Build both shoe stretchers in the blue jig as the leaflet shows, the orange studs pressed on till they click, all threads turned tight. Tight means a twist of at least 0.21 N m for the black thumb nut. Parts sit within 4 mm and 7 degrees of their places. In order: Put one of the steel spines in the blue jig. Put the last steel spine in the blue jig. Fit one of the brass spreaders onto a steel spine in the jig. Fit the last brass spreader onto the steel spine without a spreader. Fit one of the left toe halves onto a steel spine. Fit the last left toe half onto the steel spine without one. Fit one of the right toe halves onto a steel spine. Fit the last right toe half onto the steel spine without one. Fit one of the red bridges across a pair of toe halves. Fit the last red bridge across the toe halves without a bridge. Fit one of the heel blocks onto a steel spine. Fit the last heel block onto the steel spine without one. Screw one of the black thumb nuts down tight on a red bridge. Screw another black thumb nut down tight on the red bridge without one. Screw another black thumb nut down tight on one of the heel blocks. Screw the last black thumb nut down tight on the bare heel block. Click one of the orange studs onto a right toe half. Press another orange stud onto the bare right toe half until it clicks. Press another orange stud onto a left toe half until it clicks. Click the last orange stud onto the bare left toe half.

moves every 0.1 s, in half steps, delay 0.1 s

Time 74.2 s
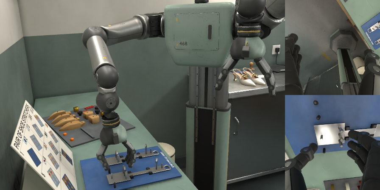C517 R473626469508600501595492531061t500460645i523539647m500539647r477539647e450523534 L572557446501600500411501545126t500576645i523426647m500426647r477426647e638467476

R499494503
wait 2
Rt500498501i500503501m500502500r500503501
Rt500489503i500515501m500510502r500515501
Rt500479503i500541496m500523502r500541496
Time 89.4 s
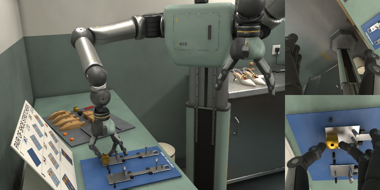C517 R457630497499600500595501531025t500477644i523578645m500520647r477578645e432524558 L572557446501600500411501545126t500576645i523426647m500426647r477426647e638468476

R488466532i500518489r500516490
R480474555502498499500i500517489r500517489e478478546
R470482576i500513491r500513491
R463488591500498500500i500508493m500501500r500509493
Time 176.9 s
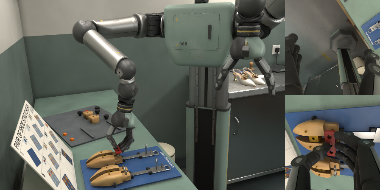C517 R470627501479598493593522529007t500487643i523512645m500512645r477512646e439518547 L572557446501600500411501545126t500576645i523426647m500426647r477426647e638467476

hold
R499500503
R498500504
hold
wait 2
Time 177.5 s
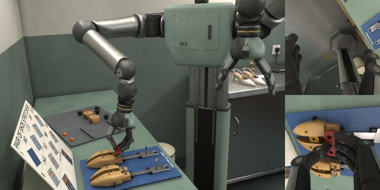C517 R470627501479598493593522529007t500487643i523512645m500512645r477512646e438518547 L572557446501600500411501545126t500576645i523426647m500426647r477426647e638467476

R499498503499498503500
R501498504500498507500
R501500504500500507500
R501502502
R499504503t500524486m500493498
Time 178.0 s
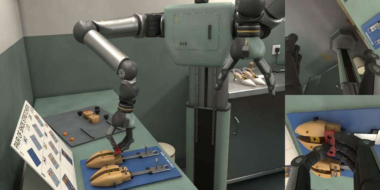C517 R470627502476597493592525530007t500487643i523512645m500512645r477512646e440518545 L572557446501600500411501545126t500576645i523426647m500426647r477426647e638467476

R499504503
hold
R501500502
R501502502
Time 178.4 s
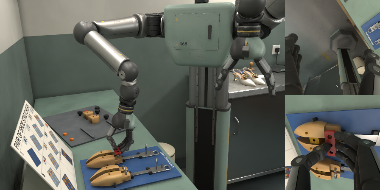C517 R470628502476597493592525530007t500487643i523512646m500512646r477512646e440519545 L572557446501600500411501545126t500576645i523426647m500426647r477426647e638467476

hold
R501502502
R501504502
R499506503
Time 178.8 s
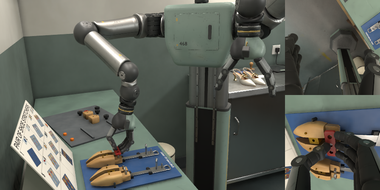C517 R470629502476597493592525530007t500487643i523512646m500512646r477512646e440519545 L572557446501600500411501545126t500576645i523426647m500426647r477426647e638467476

R499504503
R501502502
R501502502
hold
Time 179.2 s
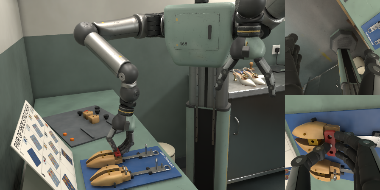C517 R470630501476597493592525530007t500487643i523512646m500512646r477512646e440520545 L572557446501600500411501545126t500576645i523426647m500426647r477426647e638467476

R501502504
hold
R501502502
hold
hold
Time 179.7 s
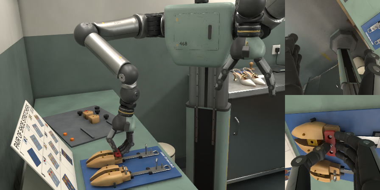C517 R470631502475597493592526530007t500487643i523512646m500512646r477512646e440520545 L572557446501600500411501545126t500576645i523426647m500426647r477426647e638467476

hold
R499496503
R501492502
hold
hold
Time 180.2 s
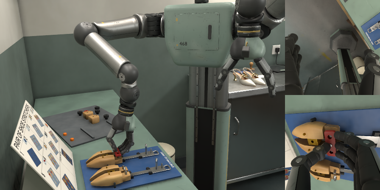C517 R470630501476597493592525530007t500487643i523512646m500512646r477512646e440520545 L572557446501600500411501545126t500576645i523426647m500426647r477426647e638467476

R501498502
R501500502
R501502502
R501502502
R501502502
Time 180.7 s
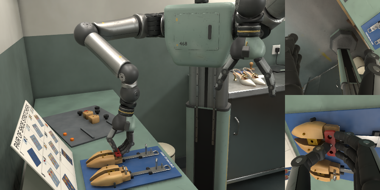C517 R470630501475597493592525530007t500487643i523512646m500512646r477512646e440520545 L572557446501600500411501545126t500576645i523426647m500426647r477426647e638467476

R499502503
R499504503
hold
R501504502
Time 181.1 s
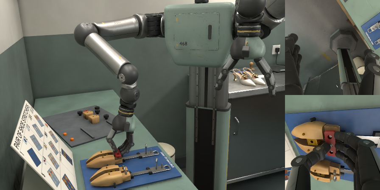C517 R470631501475597493592526530007t500487643i523512646m500512646r477512646e440520545 L572557446501600500411501545126t500576645i523426647m500426647r477426647e638467476

hold
hold
R501498502
hold
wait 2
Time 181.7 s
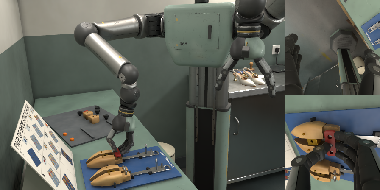C517 R470631501475597493592526530007t500487643i523512646m500512646r477512646e440520545 L572557446501600500411501545126t500576645i523426647m500426647r477426647e638467476

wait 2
R501498504
R502494503
R501492502
hold
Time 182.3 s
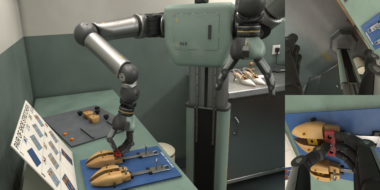C517 R470630501476597493592525530007t500487643i523512646m500512646r477512646e440520545 L572557446501600500411501545126t500576645i523426647m500426647r477426647e638467476

R500498500
R500500500
R501502502
R501502502
R501502502
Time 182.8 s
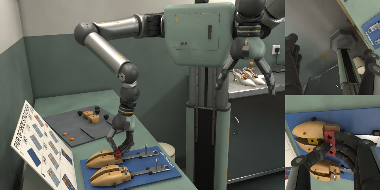C517 R470630501476597493592525530007t500487643i523512646m500512646r477512646e440520545 L572557446501600500411501545126t500576645i523426647m500426647r477426647e638467476

R501504502
Rt500524485i500491497m500493498
R501502502
R501504502
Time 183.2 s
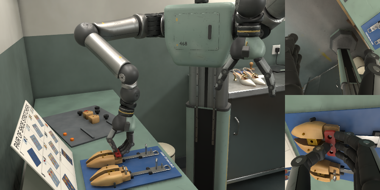C517 R470631501475597493592526530007t500487643i523512646m500512646r477512646e440521545 L572557446501600500411501545126t500576645i523426647m500426647r477426647e638467476

hold
R501504502
hold
R501498502
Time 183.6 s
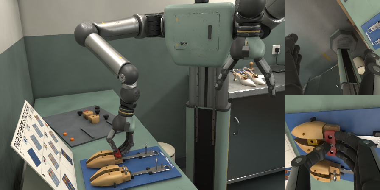C517 R470631501475597493592526530008t500487643i523513646m500513646r477512646e440521545 L572557446501600500411501545126t500576645i523426647m500426647r477426647e638467476

hold
hold
R501500502
hold
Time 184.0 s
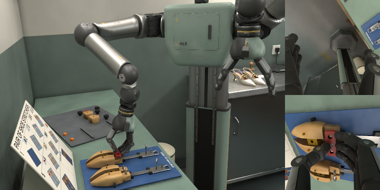C517 R470631501475597493592526530008t500487643i523513646m500513646r477512646e440521545 L572557446501600500411501545126t500576645i523426647m500426647r477426647e638467476

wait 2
R501498502
R501496502
R501494502
R501492502
R501492502499502496500
